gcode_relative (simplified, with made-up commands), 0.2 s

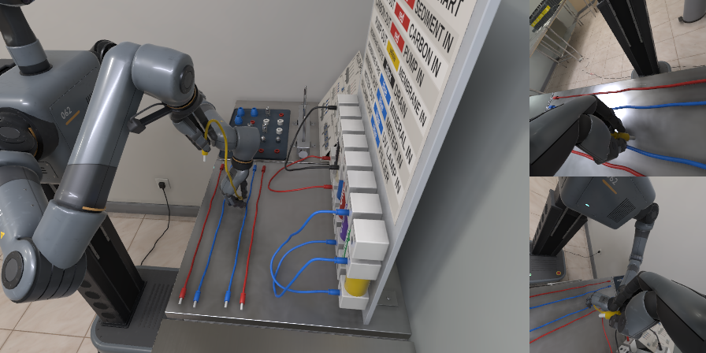R 458 -120 382, 36 8 -93, -55 83 -14, 4, tips 15 36 123, 24 56 125, 6 57 126, -13 47 120. L 483 63 33, 29 15 -94, 73 60 32, 5, tips 17 -36 122, 25 -59 125, 6 -56 124, -13 -52 121. Base. Camera 664 -667 791, -10 74 -67, 99 11 -3

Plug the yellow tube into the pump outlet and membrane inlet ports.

T1 G91 G1 X0.0 Y0.0 Z0.0 A0.0 B0.0 C0.0 S0.0
T2 G91 G1 X0.0 Y0.0 Z0.0 A0.0 B0.0 C0.0 S0.0
T2 M100 (thumb) -0.4 1.1 0.7
